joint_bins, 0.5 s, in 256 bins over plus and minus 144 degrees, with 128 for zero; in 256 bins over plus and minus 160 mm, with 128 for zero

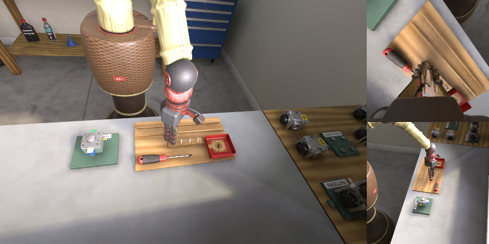R joints -23 32 29 82 0 36 149, 604 240 67, 0 0 -100, -81 59 0, 9. Torso joints 263. Camera 952 172 601, -61 17 -77, 12 98 13

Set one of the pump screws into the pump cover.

130 122 126 131 128 133 129 17 128
